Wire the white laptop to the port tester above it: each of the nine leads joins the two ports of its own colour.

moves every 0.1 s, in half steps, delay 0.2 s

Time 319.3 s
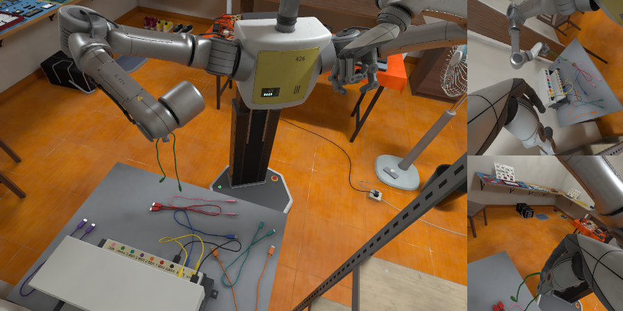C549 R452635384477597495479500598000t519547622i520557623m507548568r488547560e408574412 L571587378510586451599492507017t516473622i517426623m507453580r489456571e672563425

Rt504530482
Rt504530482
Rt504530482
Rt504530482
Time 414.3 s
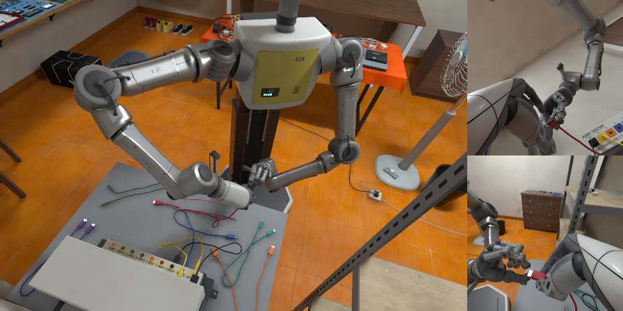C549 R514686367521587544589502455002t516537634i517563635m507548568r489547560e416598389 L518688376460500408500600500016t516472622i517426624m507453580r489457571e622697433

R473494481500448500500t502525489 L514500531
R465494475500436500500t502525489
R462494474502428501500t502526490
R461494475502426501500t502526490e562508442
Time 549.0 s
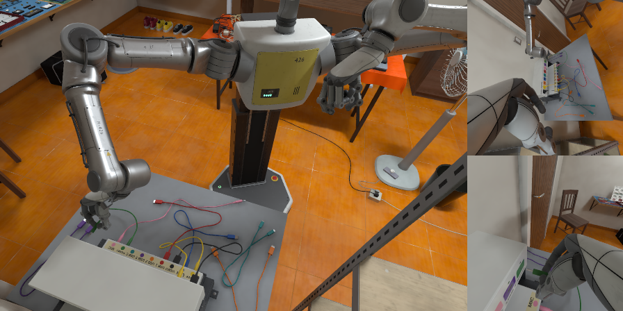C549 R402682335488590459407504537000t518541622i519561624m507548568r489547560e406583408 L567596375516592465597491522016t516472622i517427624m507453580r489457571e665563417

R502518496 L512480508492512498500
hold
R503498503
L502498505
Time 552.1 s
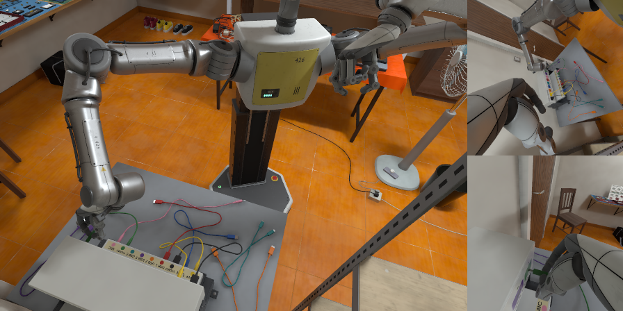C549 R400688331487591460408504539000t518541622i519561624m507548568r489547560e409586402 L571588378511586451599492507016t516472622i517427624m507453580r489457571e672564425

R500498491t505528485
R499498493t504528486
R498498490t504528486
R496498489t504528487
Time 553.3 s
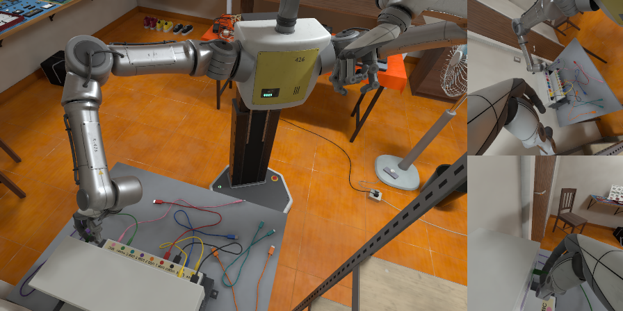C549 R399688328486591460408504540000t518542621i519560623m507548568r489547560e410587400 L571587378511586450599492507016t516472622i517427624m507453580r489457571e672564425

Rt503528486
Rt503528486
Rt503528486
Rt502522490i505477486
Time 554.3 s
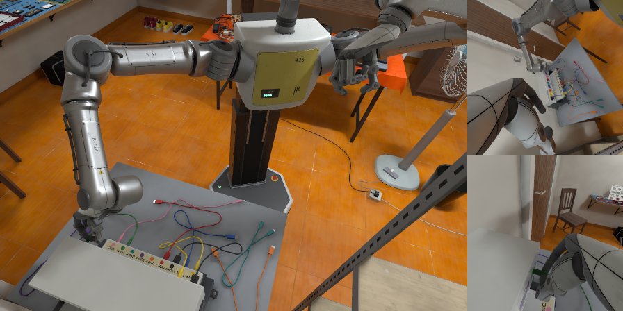C549 R399688328486591460408504539000t518540621i519563624m507548568r489547560e410587401 L571588378511586450599492507016t516472622i517427624m507453580r489457571e672564426

R532462506498524499500t499494500i499506499m500499503r500498503
R561472510497544501500t499494501i499506500m500499507r500497507
R586492513499560502500m500498508r500497507e554506421
R598504512499570502500t500498501m499500507r500499506e566516409
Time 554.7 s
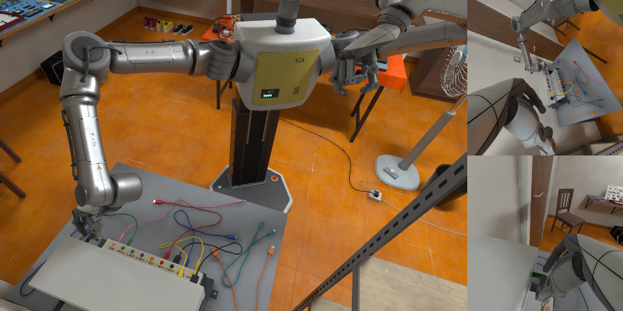C549 R401682328484590460411504545003t518538621i519565623m507548569r489546561e410585401 L571587378511586450599492507016t516472622i517427624m507453580r489457571e673564426

R601510511498574504500m499500505r500500504e569524413
R602510514498574504500r500500503e568532419
R600510517499574502500t500499500m500500502e563538430
R598508516499574502500e559542439
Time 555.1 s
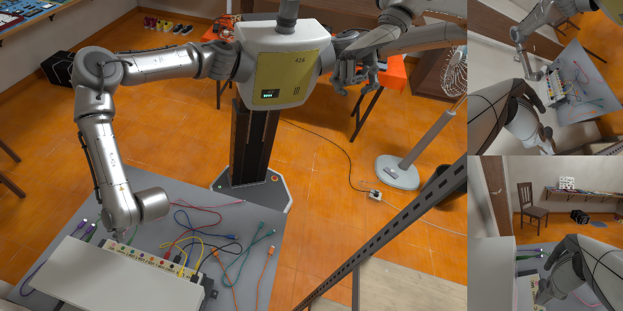C549 R419682331467589470440505580008t517534622i518569623m507547578r489544569e421588386 L571588377511586451599492507016t516472622i517427624m507453580r489457571e672564425

R599510515499576502500e555544446
R598510512501576503500
R598510512501574503500
R595512513501574503500
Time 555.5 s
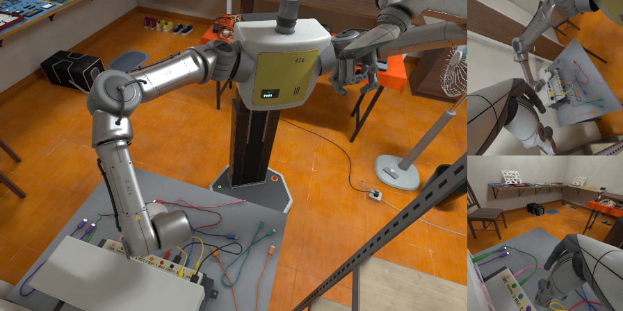C549 R438684334454588490488505599009t517533622i518570623m507547580r489544571e432595374 L571587378511586450599492507016t516472622i517427624m507453580r489457571e672563426

R595510513501574503500
R593510512502574501500
R593510514500574500500
R593512514501576503500
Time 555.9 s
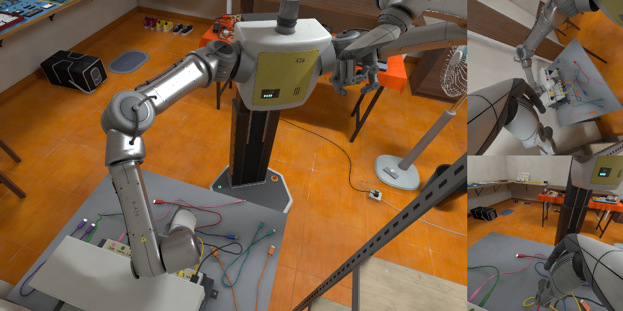C549 R458686337453587516539504592009t517533622i518570623m507547580r489544571e439603368 L571588378511586451599492507016t516472622i517427624m507453580r489457571e672563426

R591510513502574501500
R590512515502574501500e487518509
R590510515503576499500e478510514
R589510517503576499500
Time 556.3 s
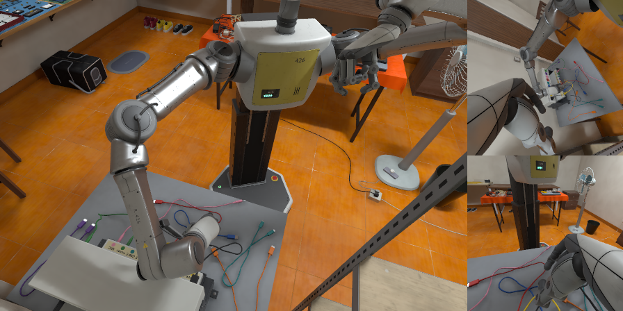C549 R477689340466586538580505560009t517533622i518570623m507547580r489544571e438608368 L571588378511586450599492507016t516472622i517427624m507453580r489457571e672563426

R589510517503576499500
R588510518503576499500
R588510518503576499500
R588514518503576497500
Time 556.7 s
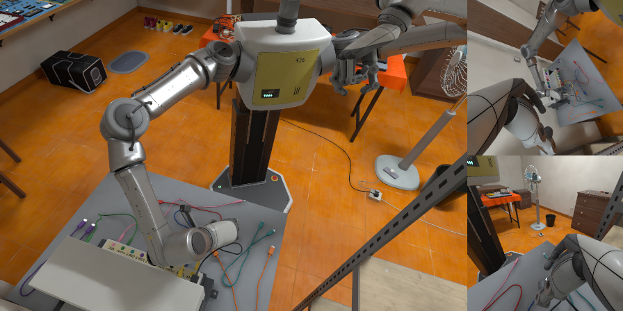C549 R496691343489585552599505513009t517533622i518570623m507547580r489544571e433609372 L571588378511586451599492507016t516472622i517427624m507453580r489457571e672563426

R586532519502574496500
R579556519502568496500
R555586514501548498500
R531602510499526497500
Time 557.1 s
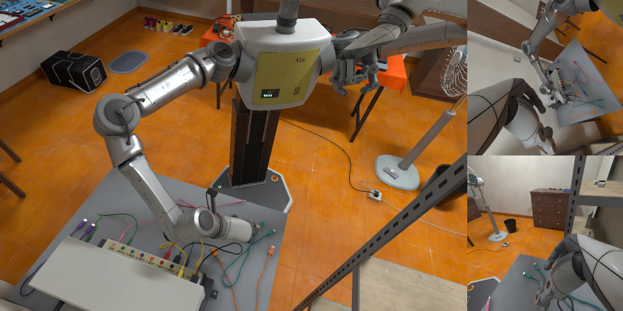C549 R515694346517583553593505462009t517533622i518570623m507547580r489544571e427611377 L571588378511586451599492507016t516472622i517427624m507453580r489457571e672563426

R511588505498512499500
R503562503
R501530503
hold
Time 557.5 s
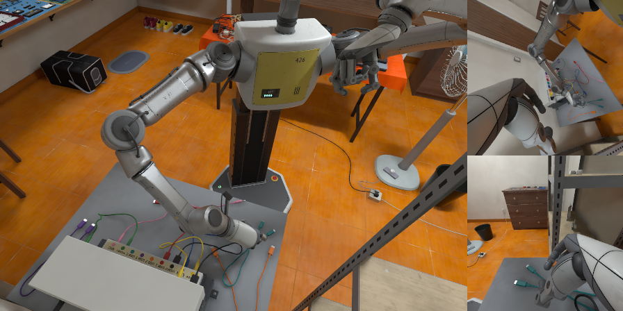C549 R523712348529583548582505443009t517533622i518570623m507547580r489544571e428623377 L571588378511586451599492507016t516472622i517427624m507453580r489457571e672563425

R501500503
hold
hold
hold
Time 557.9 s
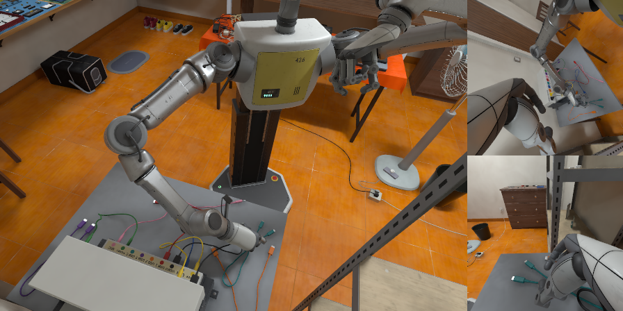C549 R523716348529583548581505442009t517533622i518570623m507547580r489544571e428626377 L571587378511586450599492507016t516472622i517427624m507453580r489457571e672563425

R499500502
hold
R499498502
R499498502
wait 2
R510506516
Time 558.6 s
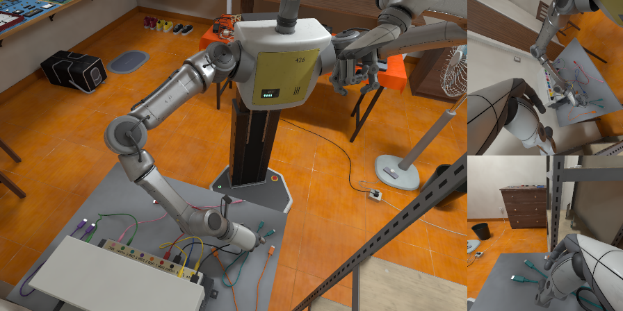C549 R523717348529583547581505442009t517533622i518570623m507547580r489544571e428627377 L571588378511586450599492507016t516472622i517427624m507453580r489457571e672563425

R520514529500498500500
R532522545500496500500
R538528551
R534536546500498500500
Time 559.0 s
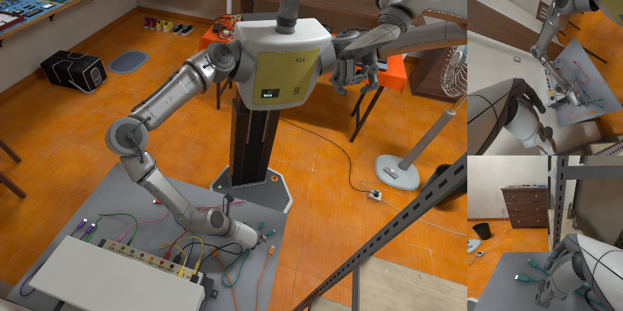C549 R525719351529583548582505442009t517533622i518570623m507547580r489544571e428628377 L571588378511586451599492507016t516472622i517427624m507453580r489457571e672563425

R523536531500498500500
R510532516
R504524506
R501514503
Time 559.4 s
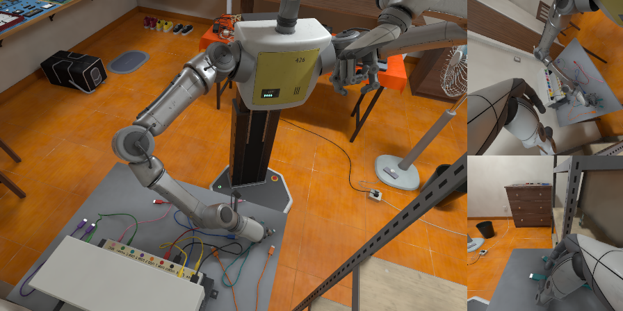C549 R532726359528583549583505444009t517533622i518570623m507547580r489544571e431634376 L571588378511586450599492507016t516472622i517427624m507453580r489457571e672563425

hold
hold
Ri499501501
Ri499501502
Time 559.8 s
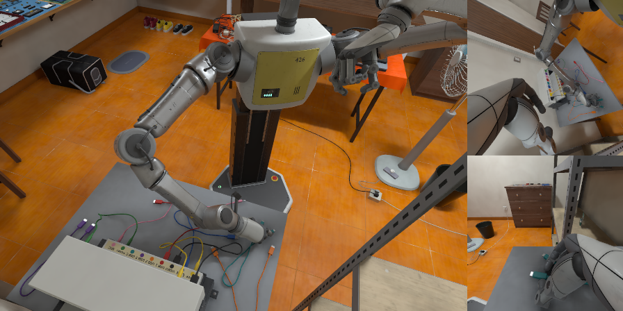C549 R532728359529583548583504444008t517533622i519568623m507547580r489544571e432637377 L571587378511586450599492507016t516472622i517427624m507453580r489457571e672563425

Rt500501500
Ri500501500
Rt501507499i501494498m500500499r500500499
R498506504t501515495i502487494m500500497r500500497
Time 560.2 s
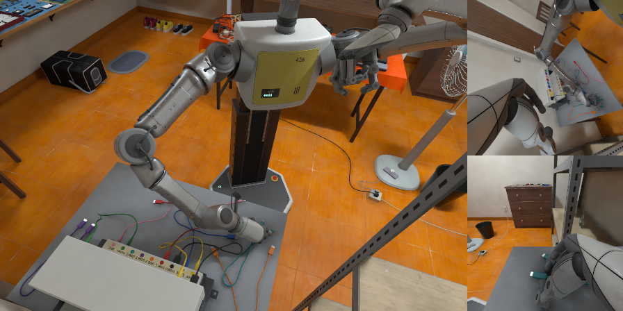C549 R532728359529583548583503444007t517533622i519567623m507547580r489544571e432637377 L571588378511586450599492507016t516472622i517427624m507453580r489457571e672563425

Rt502521492i503481491m500500496r500500497
Rt499497502i498505503m500500502r500500502
Rt499496502i498506504m500500502r500500504
Rt499495502i498507504m500500503
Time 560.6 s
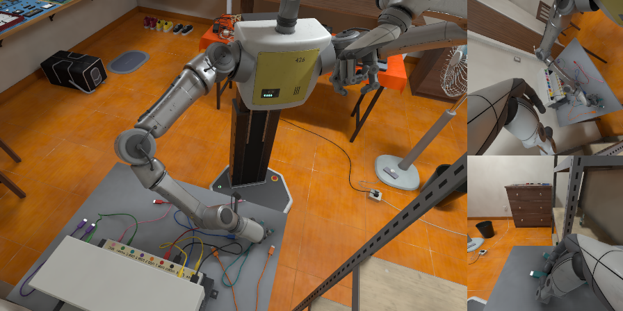C549 R532728359529583548583504444000t518539621i520561621m507547577r489544568e432637377 L571588378511586451599492507016t516472622i517427624m507453580r489457571e672563425

Ri498506503m500501501r500500502
Ri498506502
hold
Rr500500499
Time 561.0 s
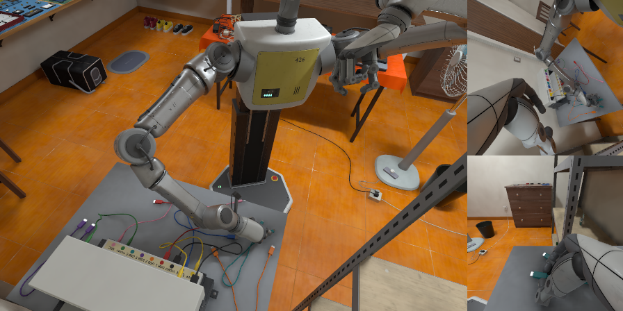C549 R532728359529583548583504444005t517535623i519565624m507547580r489543572e432637377 L571587378511586450599492507016t516472622i517427624m507453580r489457571e672563425

Rt500501500i499501501
Rt501505500i500496501
hold
Rt501505500i501495500
Rt500504499i500497499
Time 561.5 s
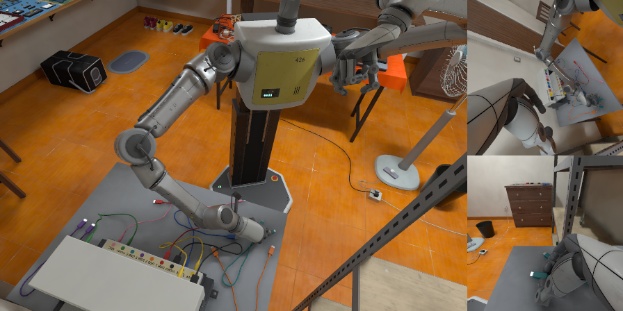C549 R532728359528583548583504444003t517536623i519564624m507547580r489543572e432637376 L571588378511586450599492507016t516472622i517427624m507453580r489457571e672563425

Rt501509497i501492496m500500498r500500497
Rt501514495i502487494m500500496
Rt502515494i503486493r500500497
Rt501514495m500500497r500500497
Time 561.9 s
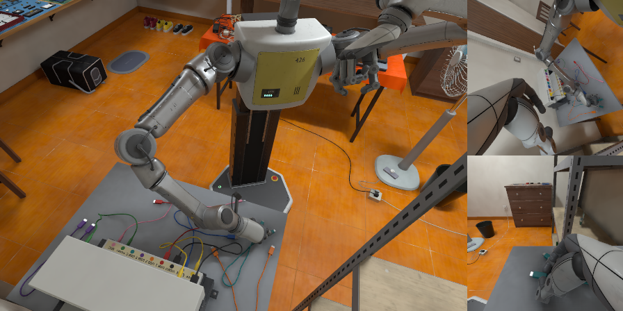C549 R532728359528583548583504444000t518538622i519562623m507547579r489543571e432637376 L571588378511586450599492507016t516472622i517427624m507453580r489457571e672563425

Rt501514495m500500497r500500497
Rt501514495m500500497r500500497
Rt501514495m500500497r500500497
Rt501514495m500500497r500501497
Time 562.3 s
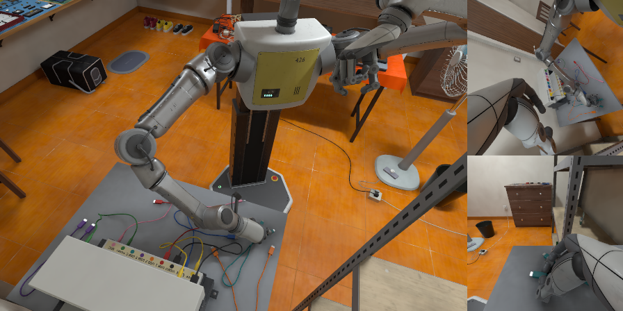C549 R532728359528583548583505444000t518539622i521561623m507547575r489544567e432637376 L571587378511586450599492507016t516472622i517427624m507453580r489457571e672563425

R499494502t501514495m500500497r500501497
R497486501500498500500t501514495m500500497
R499470493500490500500t501512496i500489495m500501497r500501498
R499454482500480500500t501507497i500493497
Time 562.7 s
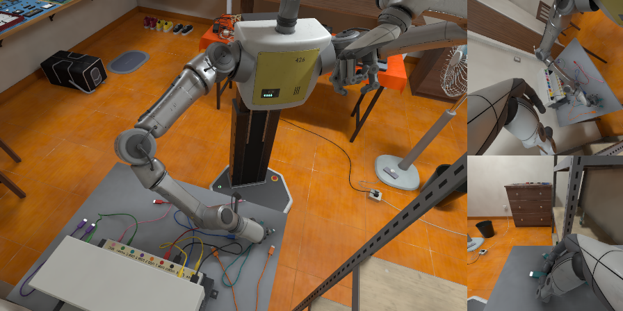C549 R532728359528583548583505444000t518540622i521561623m507547571r489544563e432636376 L571588378511586450599492507016t516472622i517427624m507453580r489457571e672563425

R502440472500470500500t500507497i500493497m500501499r500501499
R503434469500466500500r499501499
R502430466500464500500t501509497i501492496
R502428466500464500500t501510496i502490495
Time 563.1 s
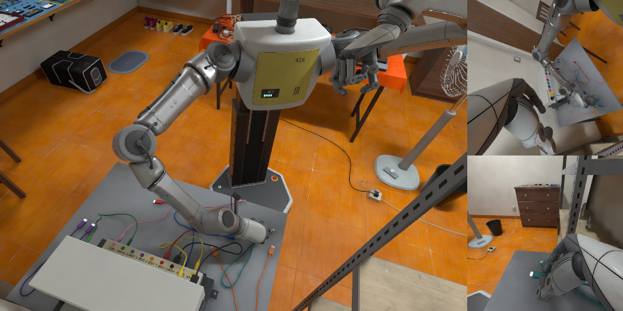C549 R531720356522583551589504455000t518539622i519562624m507548568r489545561e435629373 L571587378511586450599492507016t516472622i517427624m507453580r489457571e672563425

R500426467500462500500t501511496i502489495
R498422466502458501500t501513495i502488494
R493416462501450503500t501514494i502487493
R491410458499444502500t501514494
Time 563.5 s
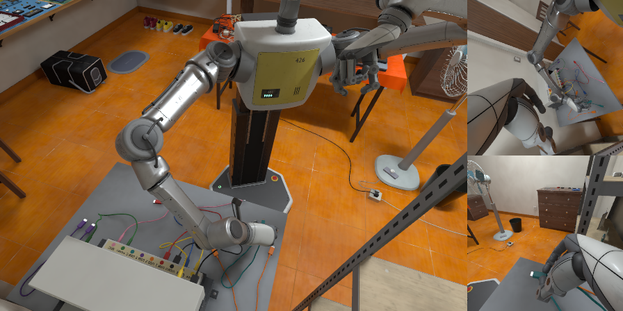C549 R531706349508583555598504479000t518539622i519561624m507549568r488546560e442620367 L571588378511586450599492507016t516472622i517427624m507453580r489457571e672563425

R485404456500438500500t501514494
R481402456502436501500t501514494
R479400455502432501500t501514494
R477404459499434502500t501514494
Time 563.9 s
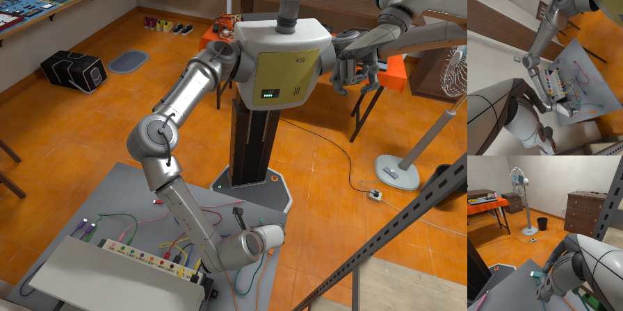C549 R528688340487583554598504517000t518539622i519561624m507549568r488546560e454612360 L571588378511586450599492507016t516472622i517427624m507453580r489457571e672563426

R482422468499446502500t501514494
R485448480501462503500t501514495
R491474491501480503500t501514495
R496490498t501514494
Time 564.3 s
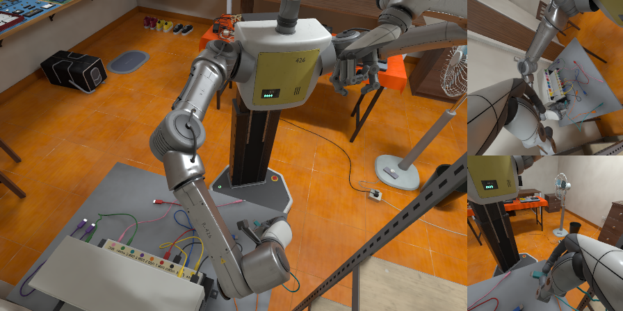C549 R522670331466583543582504556000t518539622i519561624m507549568r488546560e470605356 L572588378511586450599492507016t516472622i517427624m507453580r489457571e672563426

Rt501512495i502489494
Rt501508497i502493496
R500500504500498500500t500506498i501494497
Rt500506498
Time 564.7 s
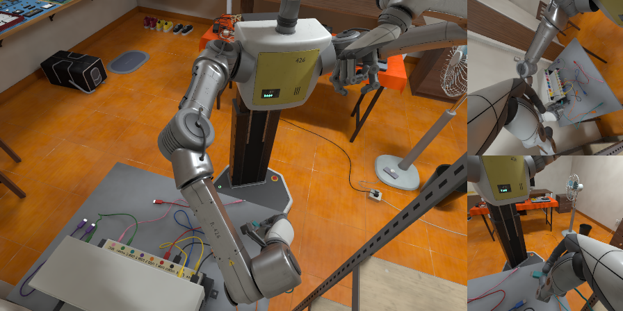C549 R521666329461583541577505564000t518539622i519561624m507549568r488546560e474604355 L571588378511586450599492507016t516472622i517427624m507453580r489457571e672563426

R498498504500500500500
hold
hold
hold
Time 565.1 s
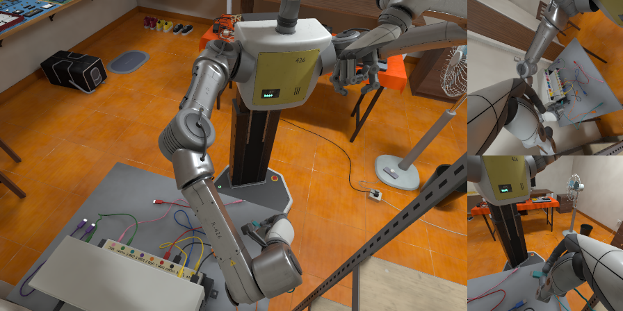C549 R521666329461583540577505564000t518539622i519562623m507549568r488546560e474604355 L572588378511586450599492507016t516472622i517427624m507453580r489457571e672563426

hold
hold
hold
R499492502500488500500
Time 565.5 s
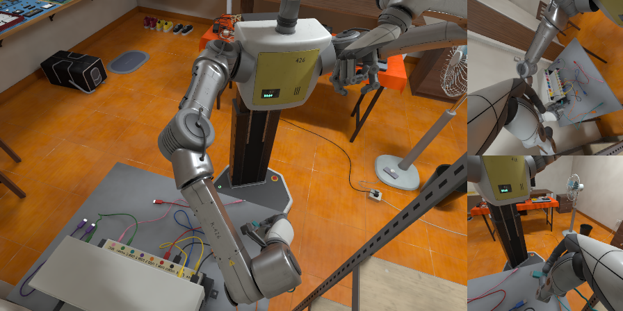C549 R521666329461583540577505564000t518539622i519562623m507549568r488546560e474604355 L572588378511586450599492507016t516472622i517427624m507453580r489457571e672563426

R498482504500476500500
R498470504500458500500t500508497i501493497
R498462505500446500500t500507498i501494498
R498458505500440500500t500507497i501493497
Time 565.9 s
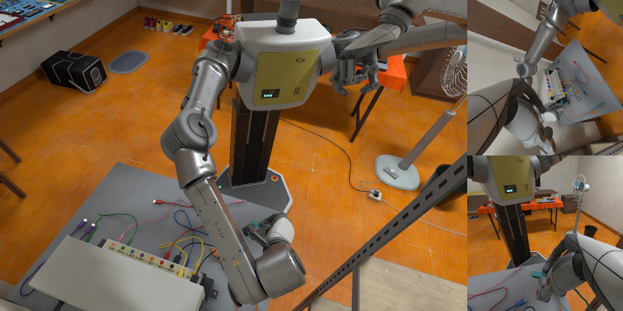C549 R521665329458583537571505570000t518539622i519562623m507549568r488546560e476603355 L571588378511586451599492507016t516472622i517427624m507453580r489457571e672563426

R498456505500438500500t501509497i502492496e553454504
R495456506499436502500t501510496i502491495e554440507
R493456506499436502500t501511496i502490495e547432513
R491454505500436500500t501513495i502488494e535436514
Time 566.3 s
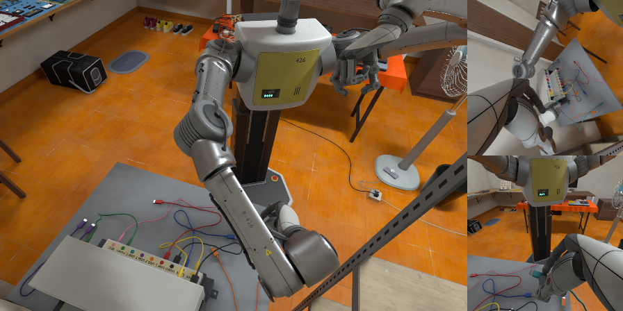C549 R520657329448583518538504592000t518539622i519561624m507549568r488546560e485595355 L572588378511586451599492507016t516472622i517427624m507453580r489457571e672563426

R489454506500436500500t501514494i502487493e523438517
R484452506499436502500t501514494e514432522
R476448504499436502500t501514494e507422527
R467442505500438500500t501514494e489420533
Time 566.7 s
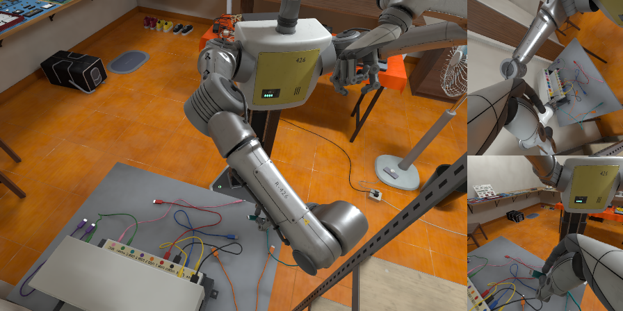C549 R518649328445583493494505600000t518540623i520561623m507549568r488546560e491581358 L572588378510586451599492507016t516472622i517427624m507453580r489457571e672563426

R459438503500438500500t501514494
R453434503500436500500t501514494
R448434503500438500500t501514494
R446434504502440501500t501514494
